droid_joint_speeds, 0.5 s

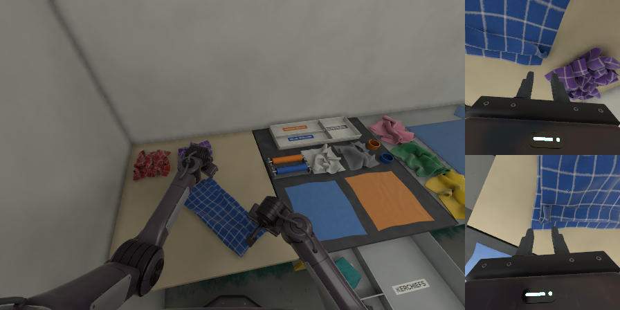R joints -6 13 -24 106 -25 -84 85, 408 -109 863, 21 -2 -98, 55 83 10, 32. L joints 27 -3 -14 60 0 -67 -19, 646 114 863, 34 -3 -94, 53 83 17, 32. Torso joints 857. Base. Head 0 49. Camera 133 0 1565, 66 0 -75, 0 -100 0

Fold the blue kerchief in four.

[-0.05, -0.07, 0.10, 0.11, -0.04, -0.10, -0.07, 0.71, -0.02, 0.01, 0.01, 0.13, -0.01, -0.11, 0.00, 0.71, 0.000, 0.000, 0.000, 0.000, 0.00, 0.00]
